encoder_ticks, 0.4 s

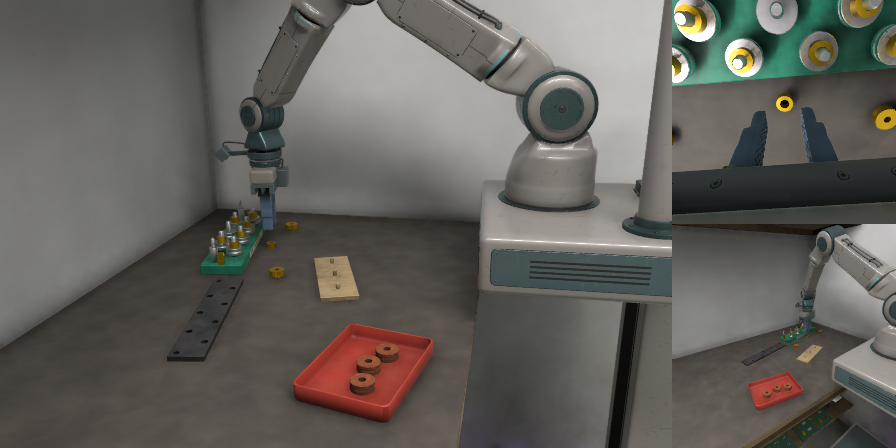R joints -5 50 -20 95 23 39 -37, 600 -89 859, 0 -1 -100, 17 -98 1, 31. Torso joints 562. Base. Camera 169 1090 1252, 23 -92 -31, -97 -23 -3
1995,2612,1825,3132,2313,2494,1629,31,562,0,0,2048

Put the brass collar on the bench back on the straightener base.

2003,2636,1835,3131,2321,2471,1622,31,562,0,0,2048
